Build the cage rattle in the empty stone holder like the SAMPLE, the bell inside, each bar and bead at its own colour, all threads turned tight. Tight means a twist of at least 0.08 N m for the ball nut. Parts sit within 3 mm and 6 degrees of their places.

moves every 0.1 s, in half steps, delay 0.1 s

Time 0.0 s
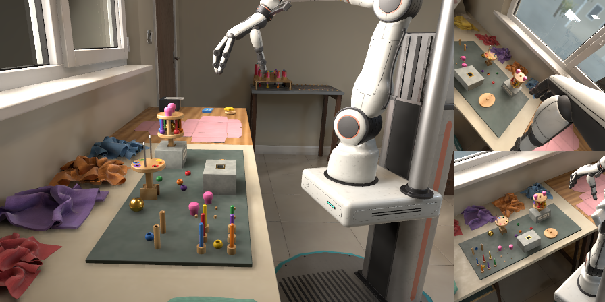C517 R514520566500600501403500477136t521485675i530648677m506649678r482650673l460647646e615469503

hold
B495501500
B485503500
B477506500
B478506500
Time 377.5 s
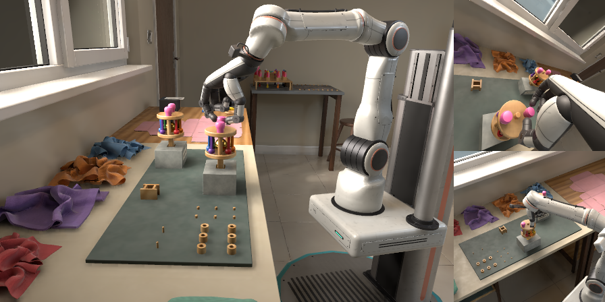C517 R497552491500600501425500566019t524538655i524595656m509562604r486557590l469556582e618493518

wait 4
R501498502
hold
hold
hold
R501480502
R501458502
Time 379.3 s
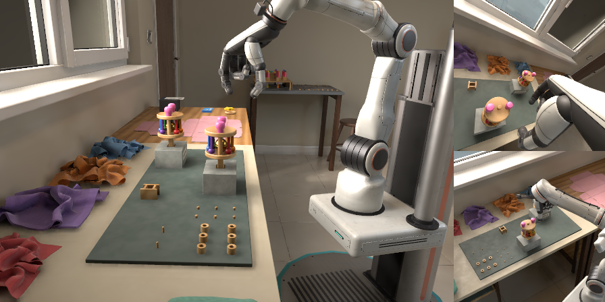C517 R512528494499600501425499566043t521522673i521611676m509562605r486557593l470555584e627494524

R518486505i500501500
Rt500502499
Rt500501500
Rt500499500
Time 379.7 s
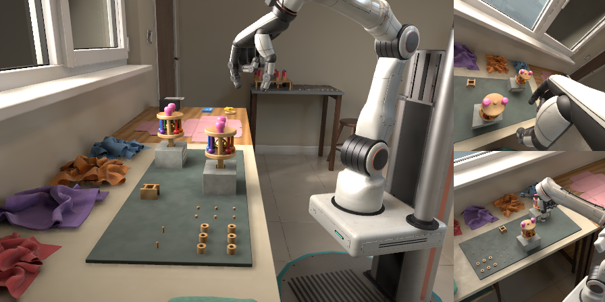C517 R517525495500600501425499566044t522521675i521612676m509562605r486557593l470555584e629495526

hold
hold
hold
hold
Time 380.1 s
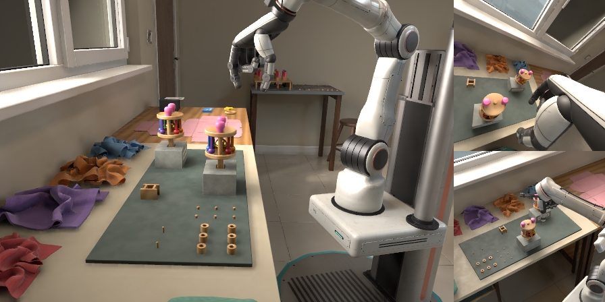C517 R517525495500600501425499566045t522520675i521612676m509562605r486557593l470555584e629495525

hold
hold
hold
hold
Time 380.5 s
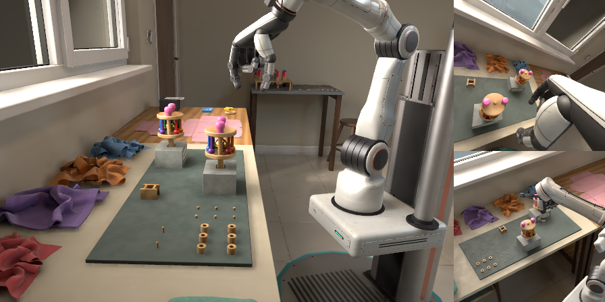C517 R517525495500600501425499566045t522520675i521612676m509562605r486557593l470555584e629495525

done
